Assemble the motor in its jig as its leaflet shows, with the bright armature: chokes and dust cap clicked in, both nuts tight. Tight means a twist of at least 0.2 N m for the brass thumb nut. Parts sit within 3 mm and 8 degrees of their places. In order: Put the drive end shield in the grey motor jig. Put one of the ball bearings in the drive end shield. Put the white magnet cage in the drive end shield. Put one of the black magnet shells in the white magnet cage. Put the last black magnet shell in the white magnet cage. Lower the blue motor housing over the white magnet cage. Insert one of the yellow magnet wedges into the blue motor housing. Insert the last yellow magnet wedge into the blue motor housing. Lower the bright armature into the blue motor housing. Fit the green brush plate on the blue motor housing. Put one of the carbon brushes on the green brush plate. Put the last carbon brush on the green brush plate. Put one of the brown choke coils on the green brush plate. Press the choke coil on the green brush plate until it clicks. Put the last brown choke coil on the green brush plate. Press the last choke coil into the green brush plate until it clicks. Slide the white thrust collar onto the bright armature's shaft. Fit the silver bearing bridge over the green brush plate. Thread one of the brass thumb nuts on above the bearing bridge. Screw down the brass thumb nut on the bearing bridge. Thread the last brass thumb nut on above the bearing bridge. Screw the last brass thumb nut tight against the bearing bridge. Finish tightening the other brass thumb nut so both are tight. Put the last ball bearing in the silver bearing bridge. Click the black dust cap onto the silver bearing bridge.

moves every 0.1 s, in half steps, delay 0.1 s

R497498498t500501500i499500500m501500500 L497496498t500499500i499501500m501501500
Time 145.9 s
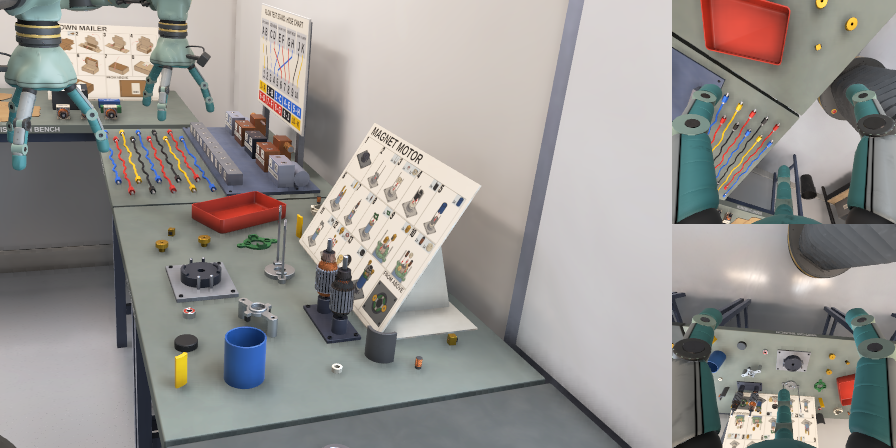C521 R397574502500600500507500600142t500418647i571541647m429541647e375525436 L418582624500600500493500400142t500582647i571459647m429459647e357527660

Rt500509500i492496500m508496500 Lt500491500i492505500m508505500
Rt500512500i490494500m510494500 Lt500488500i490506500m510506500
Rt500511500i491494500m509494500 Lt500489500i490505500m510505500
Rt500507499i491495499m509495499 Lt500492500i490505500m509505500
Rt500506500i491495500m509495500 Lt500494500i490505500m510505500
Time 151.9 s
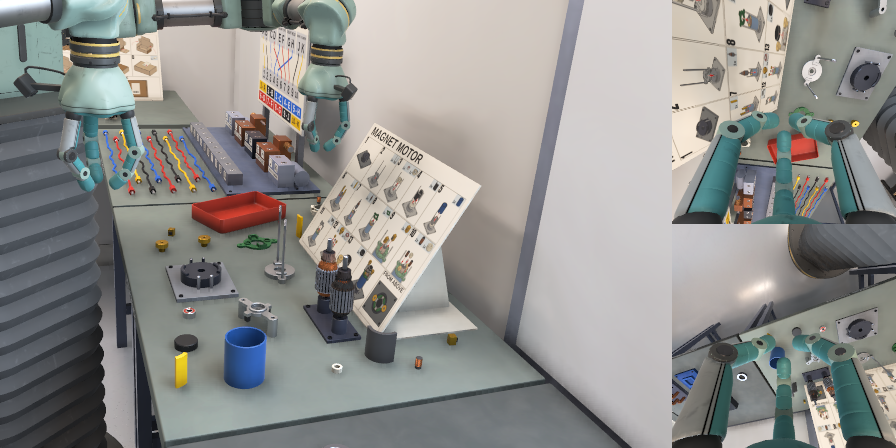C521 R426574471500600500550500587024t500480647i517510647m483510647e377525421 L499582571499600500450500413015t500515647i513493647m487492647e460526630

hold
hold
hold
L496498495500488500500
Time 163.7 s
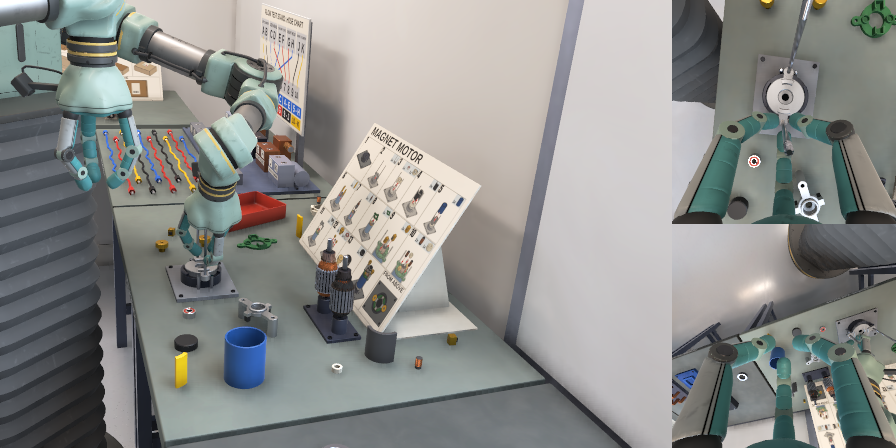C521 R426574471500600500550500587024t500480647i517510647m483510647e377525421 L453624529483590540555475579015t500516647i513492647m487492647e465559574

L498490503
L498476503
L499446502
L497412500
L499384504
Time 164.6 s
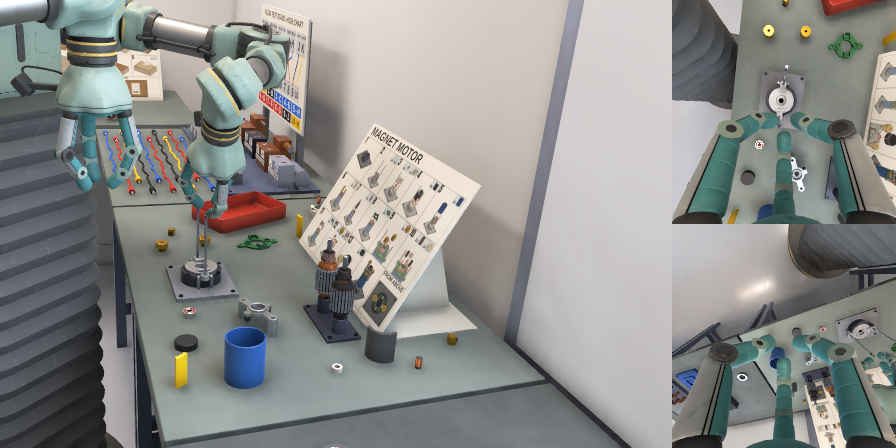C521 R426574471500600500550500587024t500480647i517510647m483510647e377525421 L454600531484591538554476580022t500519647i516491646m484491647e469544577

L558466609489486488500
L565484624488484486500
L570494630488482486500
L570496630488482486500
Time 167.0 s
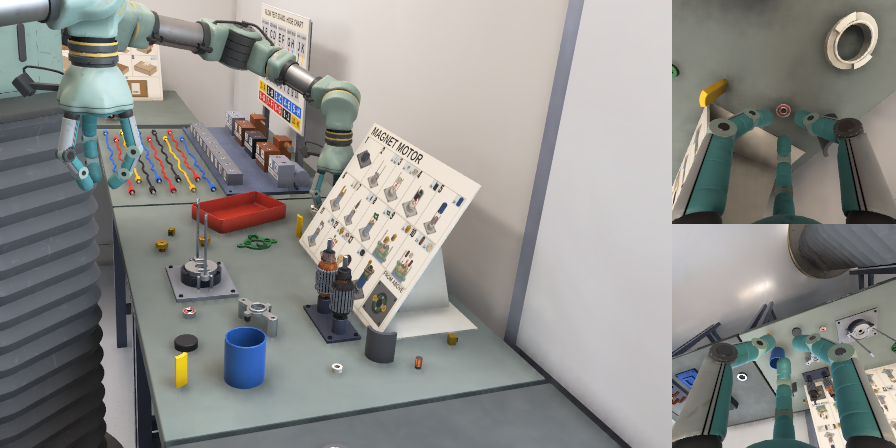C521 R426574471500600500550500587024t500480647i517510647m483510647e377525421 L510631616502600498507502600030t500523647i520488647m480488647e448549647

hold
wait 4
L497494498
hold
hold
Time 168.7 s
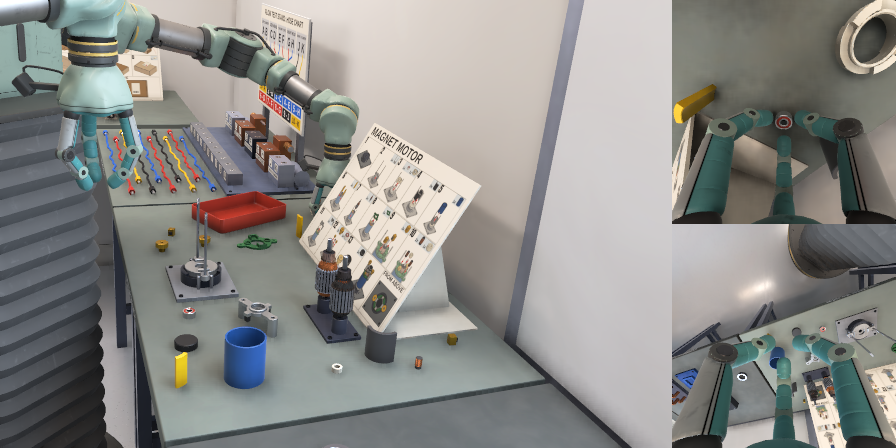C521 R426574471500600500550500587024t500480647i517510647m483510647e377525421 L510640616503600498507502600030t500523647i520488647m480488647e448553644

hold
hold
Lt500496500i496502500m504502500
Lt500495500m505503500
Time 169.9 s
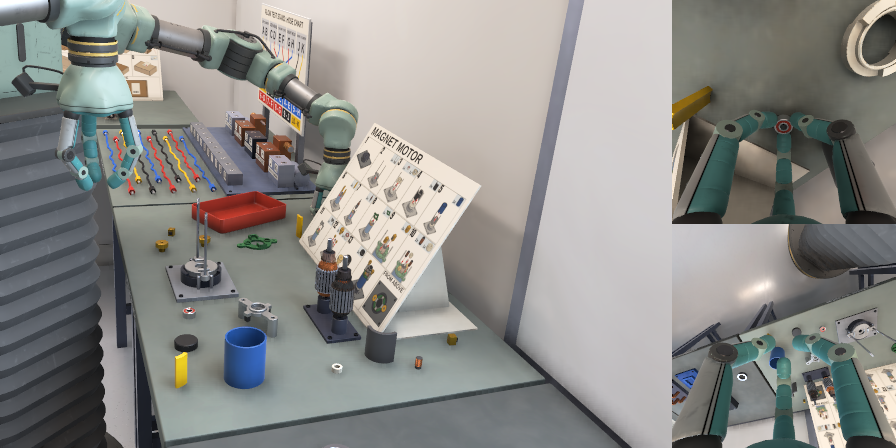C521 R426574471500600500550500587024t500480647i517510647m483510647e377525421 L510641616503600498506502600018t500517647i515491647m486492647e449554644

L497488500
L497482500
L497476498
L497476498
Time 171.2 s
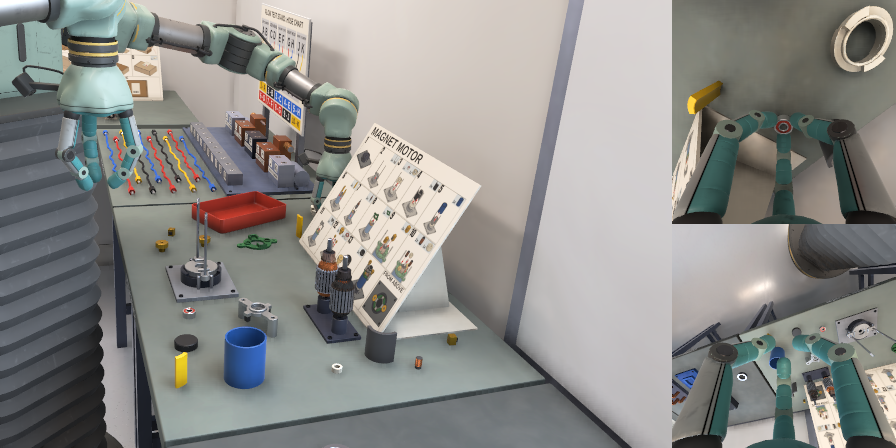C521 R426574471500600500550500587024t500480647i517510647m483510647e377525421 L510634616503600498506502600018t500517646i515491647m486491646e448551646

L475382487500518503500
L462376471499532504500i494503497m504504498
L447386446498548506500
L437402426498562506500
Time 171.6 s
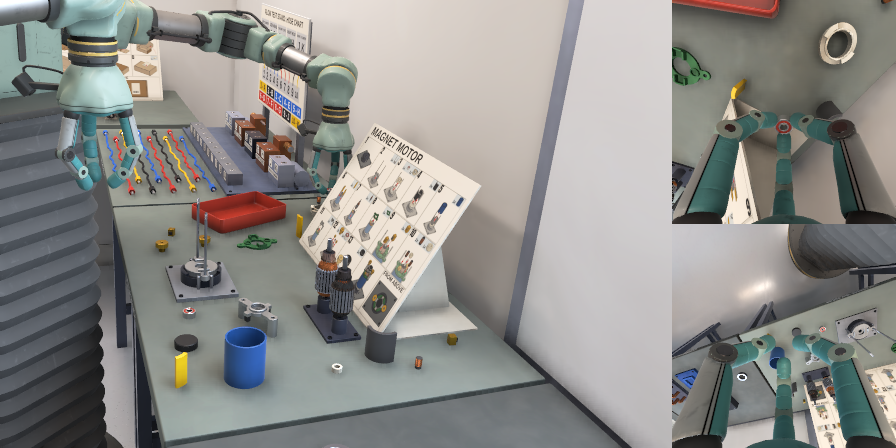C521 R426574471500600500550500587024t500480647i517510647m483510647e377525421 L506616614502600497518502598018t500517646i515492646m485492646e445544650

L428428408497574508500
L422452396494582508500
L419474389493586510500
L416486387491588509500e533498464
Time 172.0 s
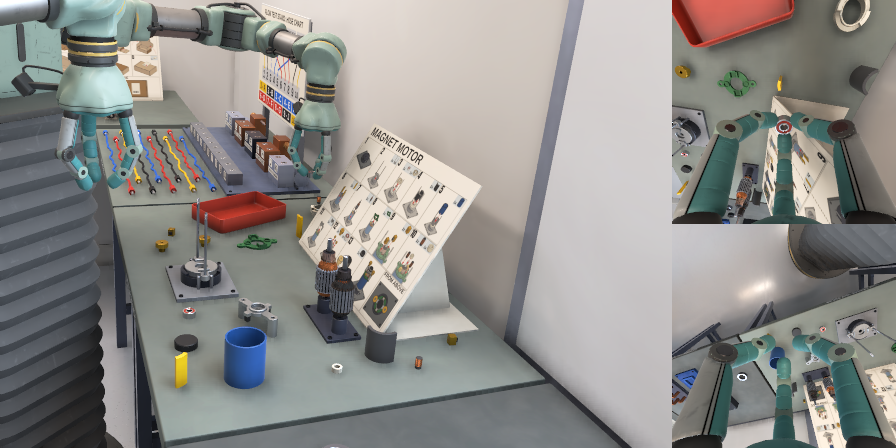C521 R426574471500600500550500587024t500480647i517510647m483510647e377525421 L493605597495600495560506579018t500517646i515492646m485492647e446540650

L415494384490590508500
L415496384488590506500
L414496386487590508500
L414496386485590507500
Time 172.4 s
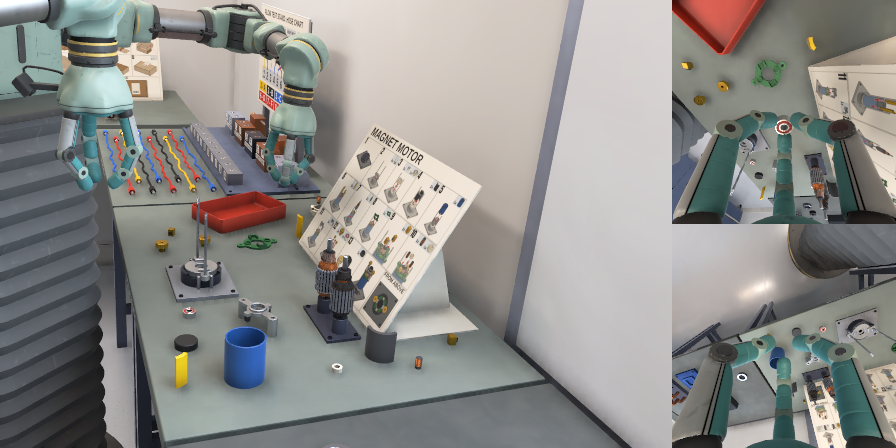C521 R426574471500600500550500587024t500480647i517510647m483510647e377525421 L481604581490599494588512545018t500517646i515492646m485492647e450540646

L414498386483590507500
L415502384481588506500
L417516388481586506500
L419532392479582505500
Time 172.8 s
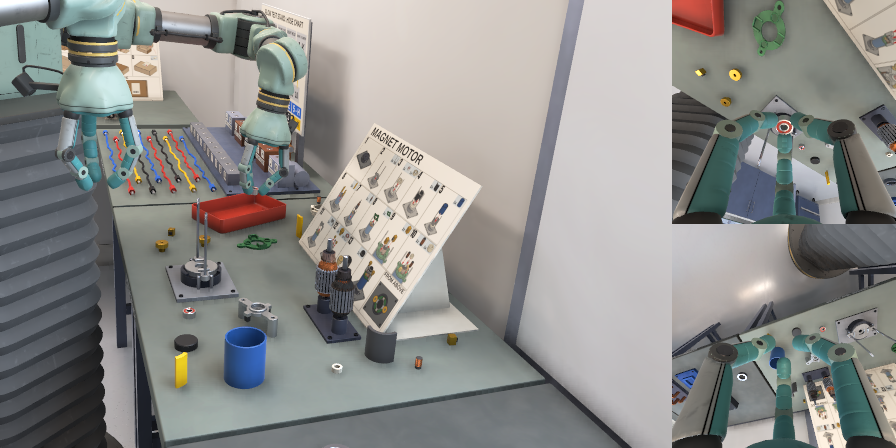C521 R426574471500600500550500587024t500480647i517510647m483510647e377525421 L468604562482598492598518496018t500517646i515492646m485492647e457542636

L424556400480576503500
L431574407480570503500
L439592420483560503500
L449598433483550503500
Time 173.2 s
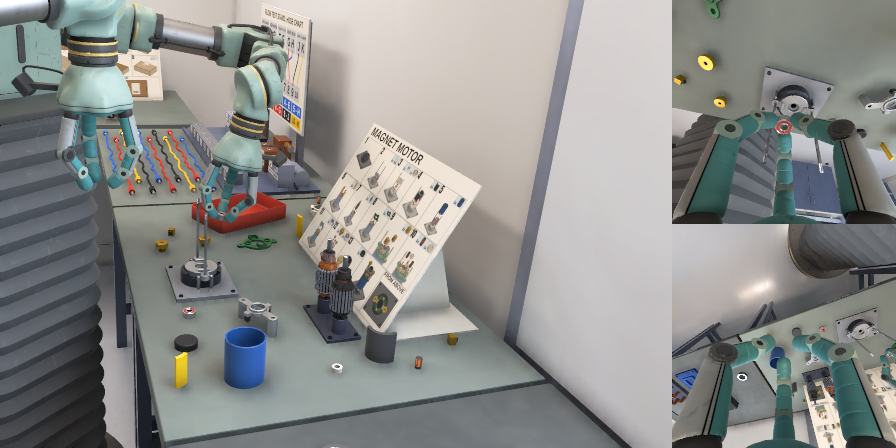C521 R426574471500600500550500587024t500480647i517510647m483510647e378525421 L456614546476597491587517453018t500517646i515492646m485492647e462549623

L463586455489534502500
L478564472493520500500
L488536489
L495516497
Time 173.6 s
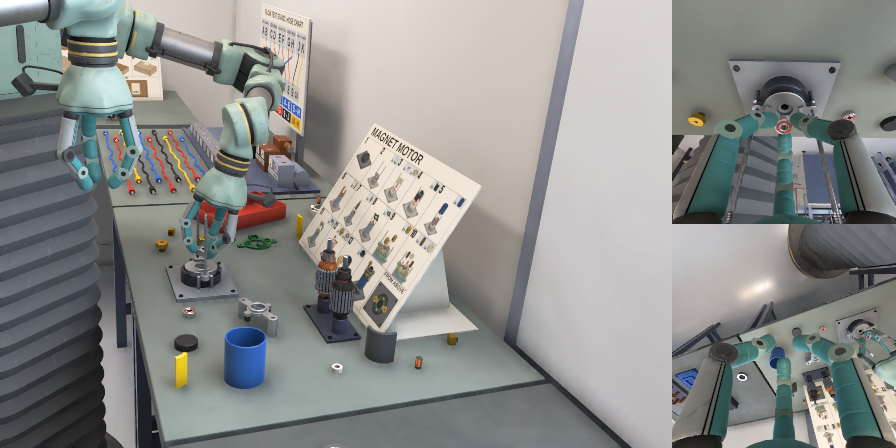C521 R426574471500600500550500587024t500480647i517510647m483510647e378525421 L450628538473596490576515436018t500517646i515492646m485492647e463558614

hold
hold
Lt500495498i495503498m505502498
hold
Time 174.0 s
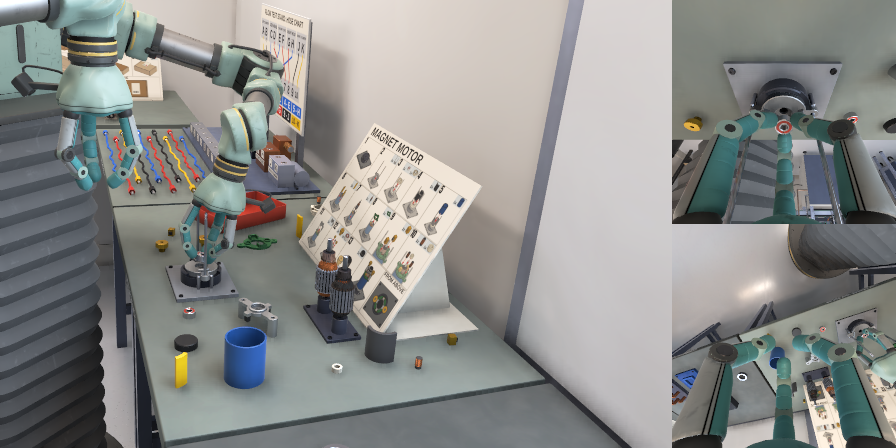C521 R426574471500600500550500587024t500480647i517510647m483510647e377525421 L450629538473596490575514436018t500517646i515492646m485492647e463559613

hold
L499498502500502500500
L499502502
L499504502
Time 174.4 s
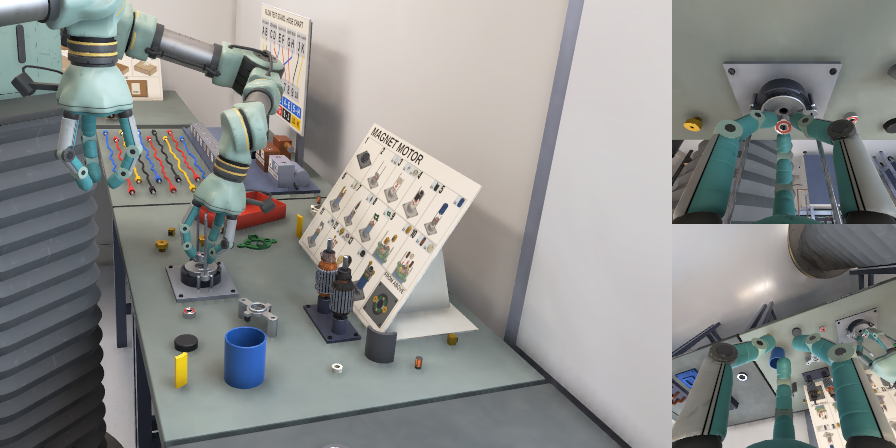C521 R426574471500600500550500587024t500480647i517510647m483510647e377525421 L450629538473596490575514435018t500517646i515492646m486491647e463559613

L499506502
L497506500
L497506500
hold
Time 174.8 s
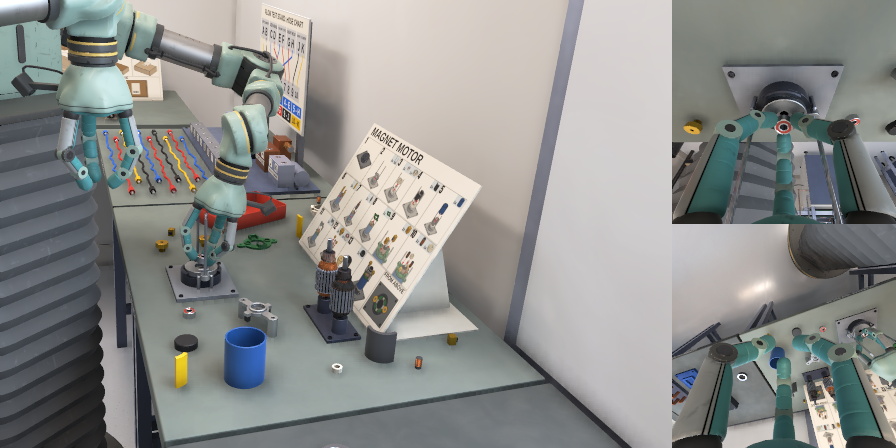C521 R426574471500600500550500587024t500480647i517510647m483510647e377525421 L450631539473596490575515435018t500517646i515492646m486491647e463560613

hold
hold
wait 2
Lt500497499i496502498m503503499
Lt500499500i498501500m501501500
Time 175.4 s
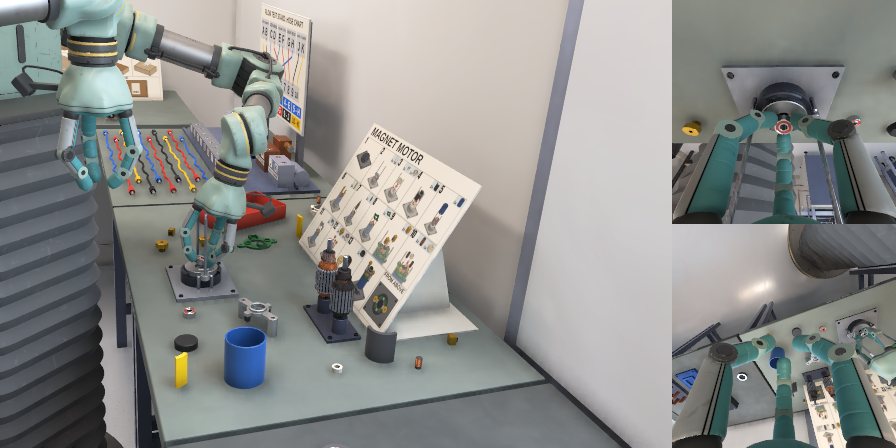C521 R426574471500600500550500587024t500480647i517510647m483510647e377525421 L450631539473596490575515435018t500517646i515492646m485491647e463560613

Lt500501500i501500500m499500500
Lt500502500i502499500m499499500
Lt500503500i503498500m498498500
Lm498499499
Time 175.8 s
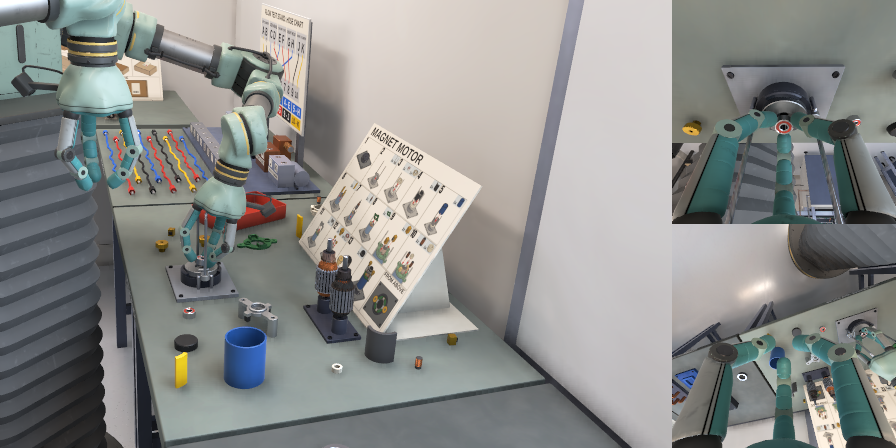C521 R426574471500600500550500587024t500480647i517510647m483510647e377525421 L450631539473596490575515435021t500518646i516491646m484490647e463560613

hold
Lt500503500
Li502498500
Li503498500
Lt500503501i503498501
L498498499
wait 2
L498484499i503499501
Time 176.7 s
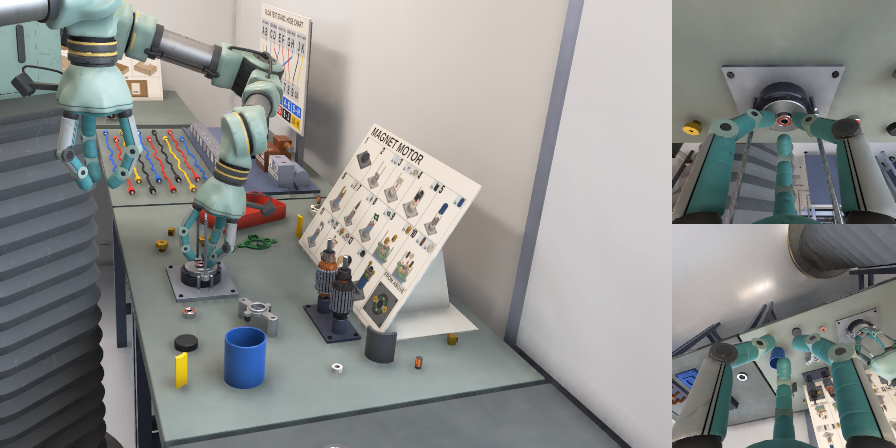C521 R426574471500600500550500587024t500480647i517510647m483510647e377525421 L450631539473596490575515435025t500519645i518490646m482490646e463560613

L498466499t500504502
L497434500t500503502i501500501
L497404500t500499500i499500500
L499382504
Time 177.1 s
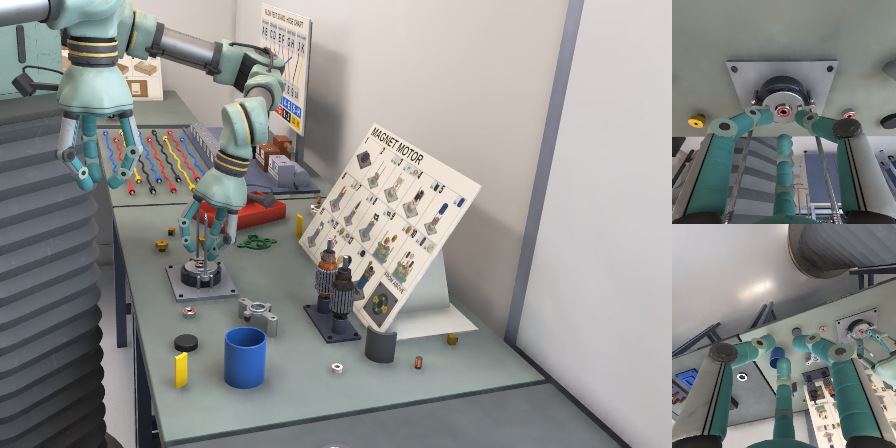C521 R426574471500600500550500587024t500480647i517510647m483510647e378525421 L450625538473596490575514435029t500523647i520489647m482490646e463558613

L502374511500498500500
L511390532503490500500i499500500
L521414557504482498500
L535446586507472497500
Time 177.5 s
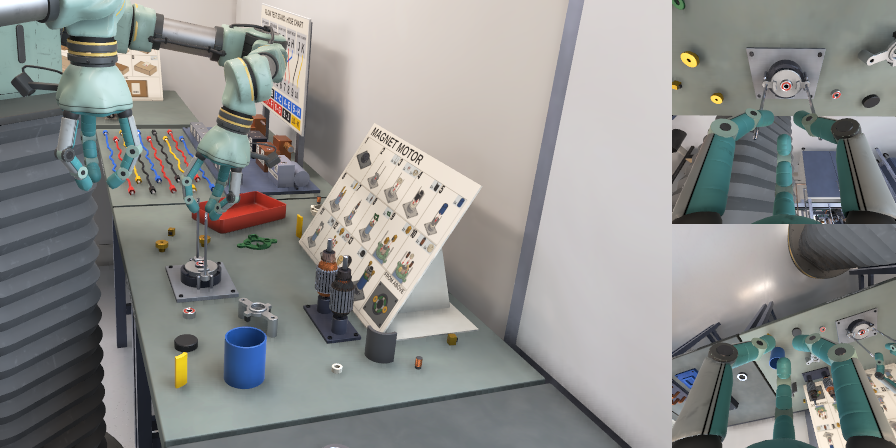C521 R426574471500600500550500587024t500480647i517510647m483510647e377525421 L451606541474596490577514437027t500521647i519489647m482490646e465548616

L546472608508464496500
L551488622510460497500
L554494628508458496500
L555496627508458496500
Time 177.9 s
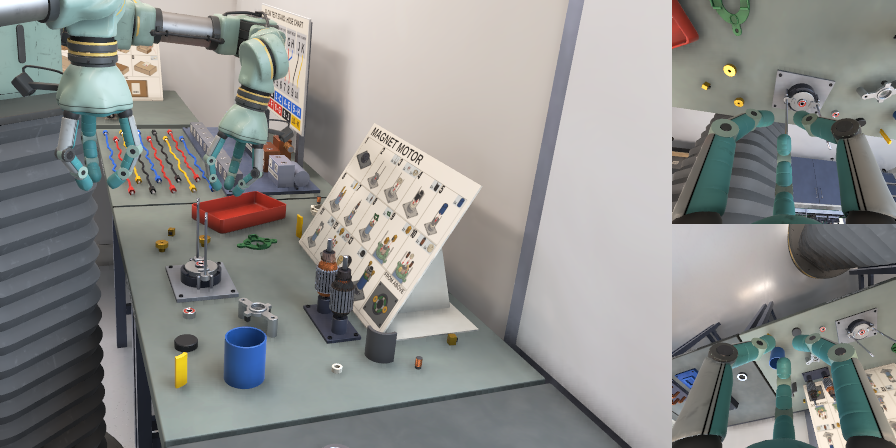C521 R426574471500600500550500587024t500480647i517510647m483510647e377525421 L461601561479597489589515457026t500521647i519489647m482490646e457542636

L555498627508458496500
L555498627508458496500
L554498628508458496500
L554496628506456495500
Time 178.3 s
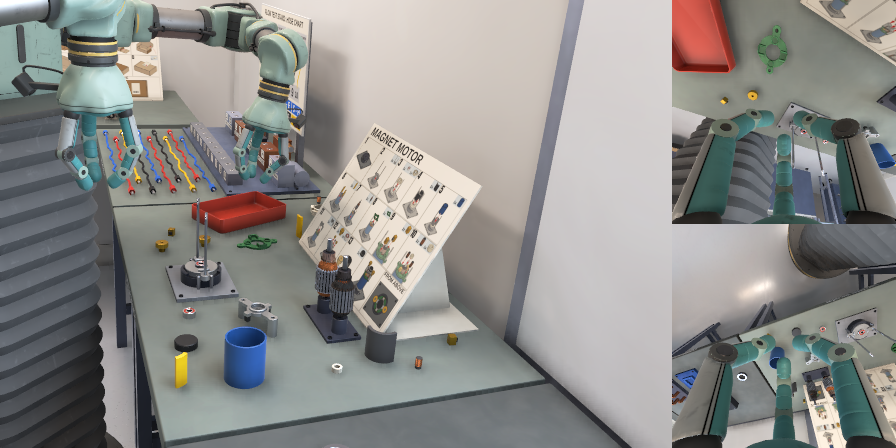C521 R426574471500600500550500587024t500480647i517510647m483510647e377525421 L469602579483598488596514477026t500521647i519489647m482490646e449540647

L554496628506456495500
L555496627506456495500
L555498627505458496500
L555498627503458495500
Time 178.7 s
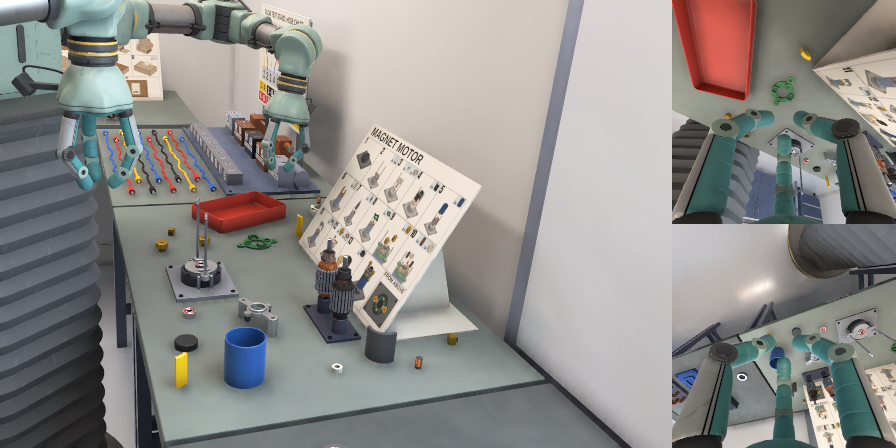C521 R426574471500600500550500587024t500480647i517510647m483510647e377525421 L479601600488599487599512502026t500521647i519489647m482490646e439538658

L554498628503458495500
L554504628503456495500
L554514626503456495500
L551534619501460496500
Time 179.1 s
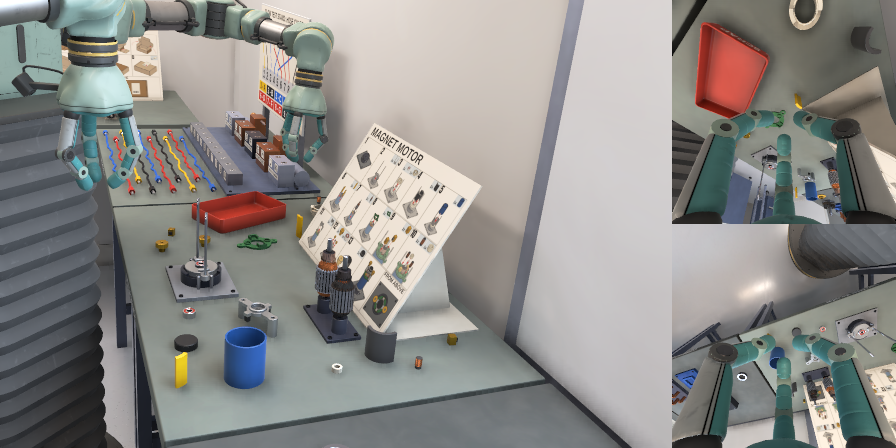C521 R426574471500600500550500587024t500480647i517510647m483510647e377525421 L489602620493599487596510526026t500521647i519489647m482490646e432536663

L547554611501462496500
L544576601501466496500
L540588592502468497500
L536598581502472497500e534522475
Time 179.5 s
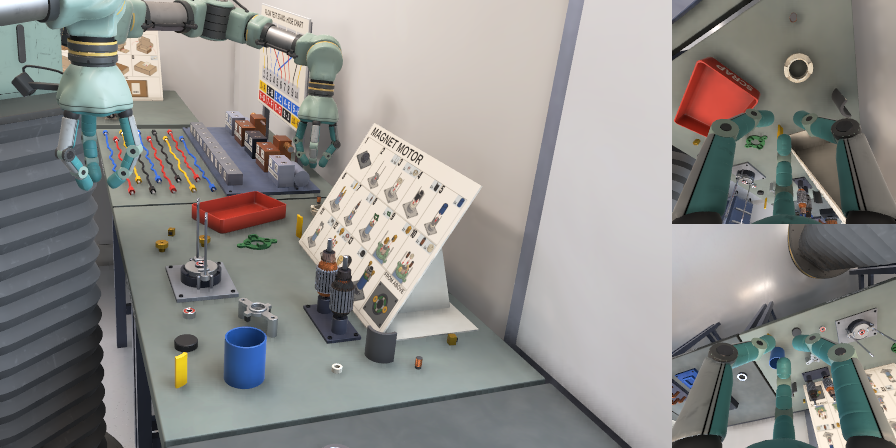C521 R426574471500600500550500587024t500480647i517510647m483510647e377525421 L498614640498599486588509547026t500521647i519489647m482490646e432538663

L528600568501476496500
L518584547501484496500
L509564529502490497500
L501536513
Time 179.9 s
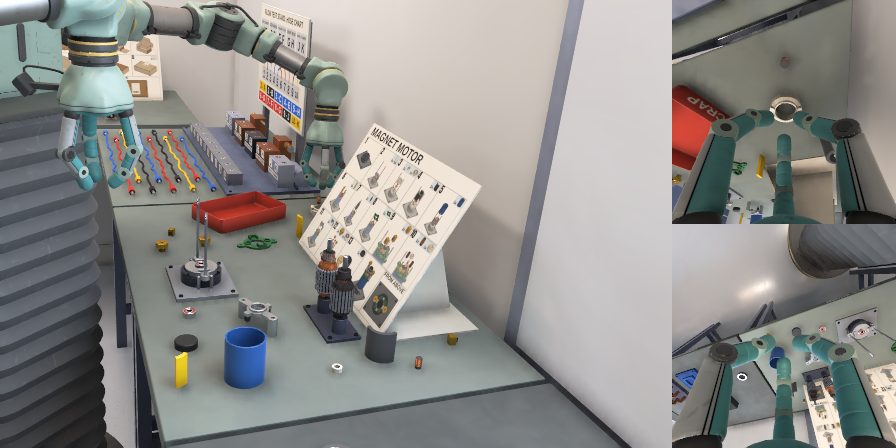C521 R426574471500600500550500587024t500480647i517510647m483510647e377525421 L502628649500599485582508556026t500521647i519489647m482490646e436541660

L498514503501498498500
L497502500
hold
hold
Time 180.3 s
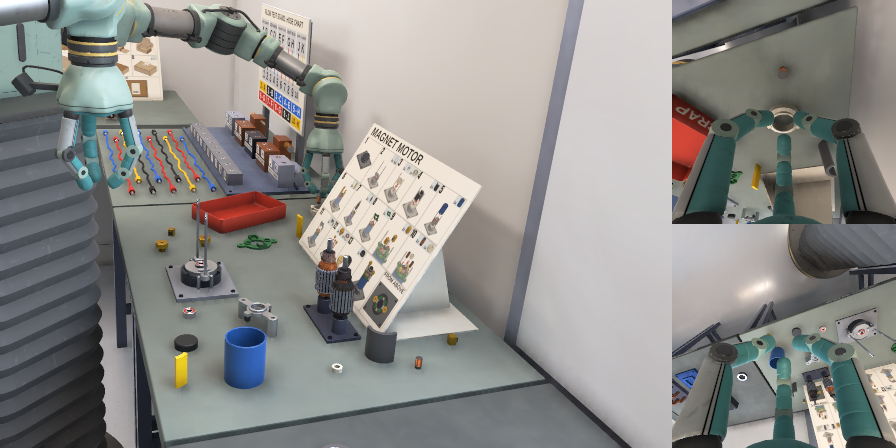C521 R426574471500600500550500587024t500480647i517510647m483510647e377525421 L503631650501599486582507557026t500521647i519489647m482490646e437542658

hold
L497508498
L497520498500502500500
L497534498
L497542498
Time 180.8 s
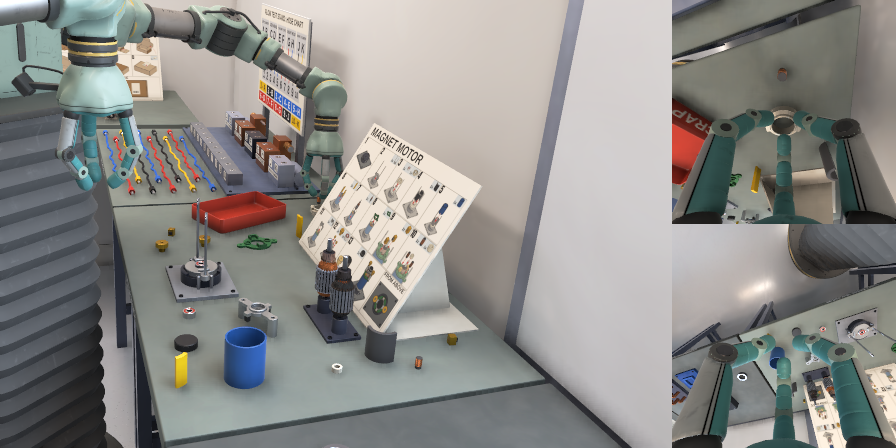C521 R426574471500600500550500587024t500480647i517510647m483510647e377525421 L503633650501599486582507557026t500521647i519489647m482490646e438543658

L496540499
L496530499
L497516500
hold
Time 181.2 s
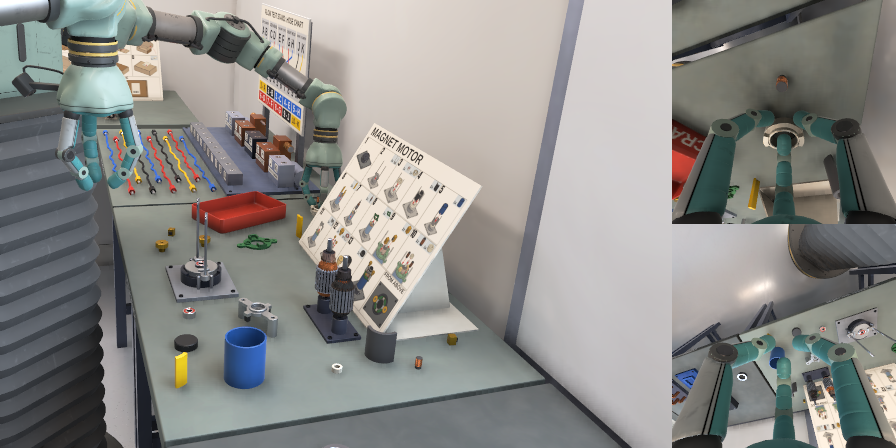C521 R426574471500600500550500587024t500480647i517510647m483510647e377525421 L503640650501599486582507556026t500521647i519489647m482490646e440546656

L497500498
Lt500496500i496503500m503502500
Lt500495500i495503500m504502500
Lt500495500
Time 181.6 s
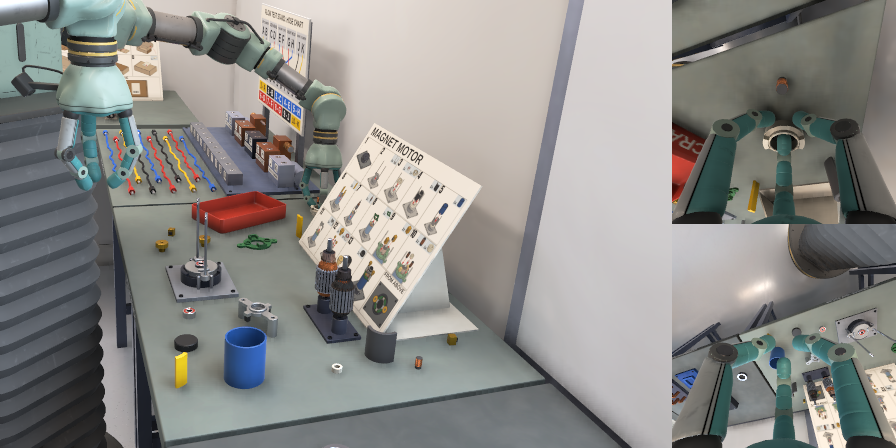C521 R426574471500600500550500587024t500480647i517510647m483510647e377525421 L502641650501599486582507557022t500519647i517490647m483491646e440547655

Lt500495500i495503500m504502500
Lt500495500i495503500m504502500
Lt500495500i495503500m504502500
Lt500495500i495503500m501500500
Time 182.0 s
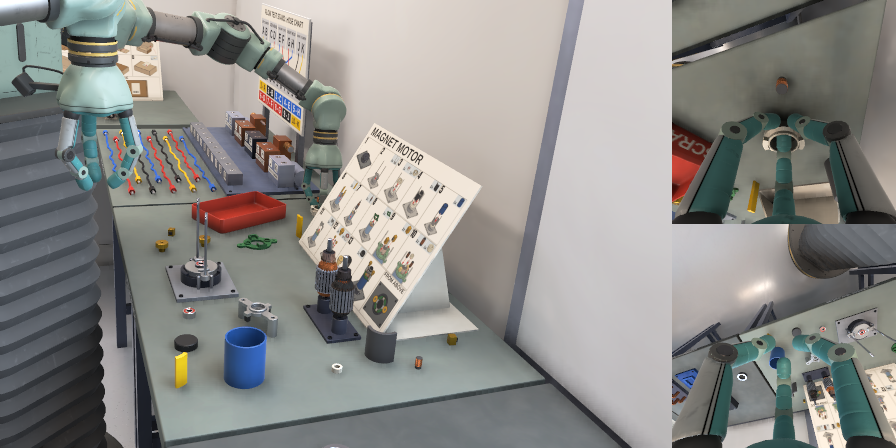C521 R426574471500600500550500587024t500480647i517510647m483510647e377525421 L503641650501599486582507556011t500513647i511494647m487493647e440547655

Lt500498499i496502498m504502498
Lt500496497i494503496m508505495
Lm509506495
Li495501497m508505496
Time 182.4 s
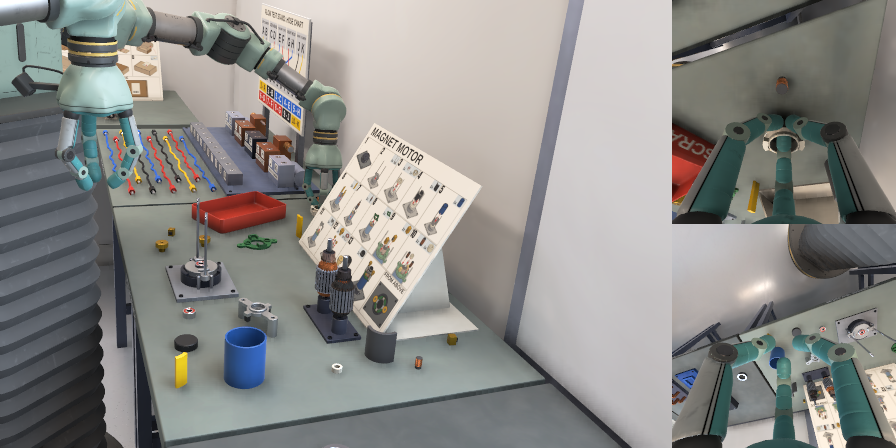C521 R426574471500600500550500587024t500480647i517510647m483510647e377525421 L503641650501599486582507556007t500511646i509496646m488493646e440547655

L497492500
L497486500i495500498m507504497
L498480499
L497476498i495499498
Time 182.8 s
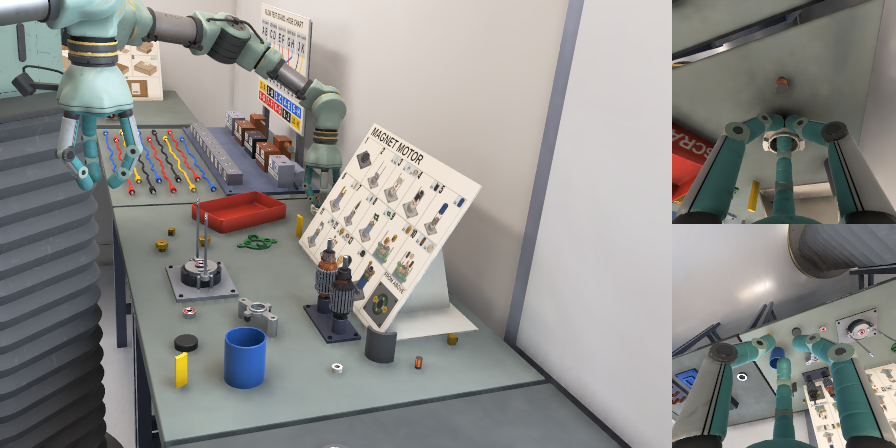C521 R426574471500600500550500587024t500480647i517510647m483510647e377525421 L503640650501599486582507556007t500510646i509496646m488493646e440547655

L497476498
L496478499
hold
hold
